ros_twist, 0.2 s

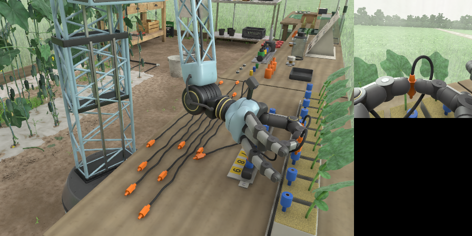R 990 -90 181, 100 2 -6, 2 -100 -1, 5, tips 0 -17 158, 30 95 176, 0 12 161, -30 96 175. Base. Camera 1194 -622 495, -66 60 -45, 67 74 1

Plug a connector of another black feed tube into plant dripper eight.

twist: {linear: {x: 0.011, y: -0.010, z: -0.083}, angular: {x: -0.02, y: -0.01, z: 0.02}}
gripper: {position: 0.000}
thumb: {thumb_x: 0.000, thumb_y: 0.000, thumb_z: 0.000}
index: {index_x: 0.000, index_y: 0.000, index_z: 0.000}
middle: {middle_x: 0.000, middle_y: 0.000, middle_z: 0.000}
ring: {ring_x: 0.000, ring_y: 0.000, ring_z: 0.000}
cmd_vel: {linear: {x: 0.000, y: 0.000}, angular: {z: 0.00}}
